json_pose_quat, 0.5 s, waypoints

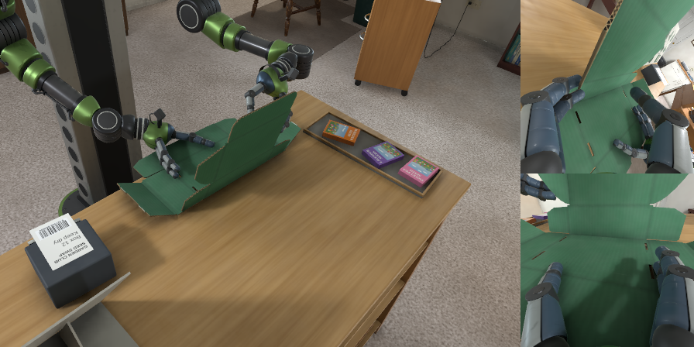R 457 -43 16, 97 20 -15, 21 -97 7, 126, tips 0 -75 145, 12 74 147, -12 75 146. L 574 94 128, 51 -75 -43, -52 -66 54, 66, tips 0 42 146, 12 -42 146, -12 -40 147. Base. Camera 1101 -571 746, -45 57 -68, 73 68 9
{"right": {"position": [0.457, -0.043, 0.016], "rotation": [0.042, -0.751, -0.104, -0.651], "gripper": 0.126, "thumb": [0.000, -0.075, 0.145], "index": [0.012, 0.074, 0.147], "middle": [-0.012, 0.075, 0.146]}, "left": {"position": [0.574, 0.094, 0.128], "rotation": [0.387, 0.834, -0.138, 0.368], "gripper": 0.066, "thumb": [0.000, 0.042, 0.146], "index": [0.012, -0.042, 0.146], "middle": [-0.012, -0.040, 0.147]}, "base": [0.000, 0.000, 0.000]}

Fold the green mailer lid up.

{"right": {"position": [0.456, -0.044, 0.005], "rotation": [0.038, -0.758, -0.107, -0.643], "thumb": [0.000, -0.076, 0.145], "middle": [-0.012, 0.070, 0.148]}, "left": {"position": [0.506, 0.094, 0.112], "rotation": [0.350, 0.740, -0.236, 0.523], "gripper": 0.052, "index": [0.012, -0.034, 0.146]}}
